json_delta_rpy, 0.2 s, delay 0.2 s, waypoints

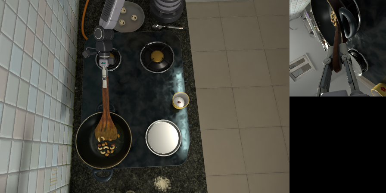R 638 176 276, 64 55 -54, -42 -34 -84, 6. Camera 734 486 1083, -20 -18 -96, -68 74 0

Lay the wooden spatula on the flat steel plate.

{"arm": {"position": {"x": -11.8, "y": -10.7, "z": 26.0}, "rotation": {"roll": -1.4, "pitch": 1.5, "yaw": 0.0}, "grip": 0.00}}
